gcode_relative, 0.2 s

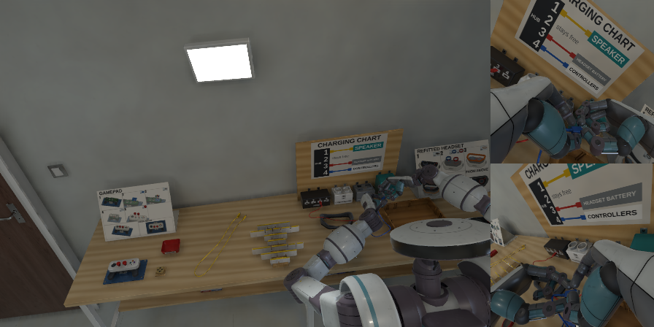R 829 -224 964, -36 71 -61, 92 36 -13, 0, tips 25 42 133, 28 69 135, 9 55 85. L 817 -206 965, 40 -84 -38, -90 -43 1, 5, tips 22 -40 152, 24 -77 153, 8 -54 91. Base. Camera -429 481 2186, 82 0 -57, -9 -99 -12

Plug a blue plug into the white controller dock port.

T1 G91 G1 X0.0 Y0.0 Z0.0 A0.0 B0.0 C0.0 S0.0
T2 G91 G1 X0.0 Y0.0 Z0.0 A0.0 B0.0 C0.0 S12.1
T2 M100 (thumb) -0.1 5.3 1.5
T2 M100 (index) -0.9 -4.6 1.7
T2 M100 (middle) -0.1 0.1 2.1
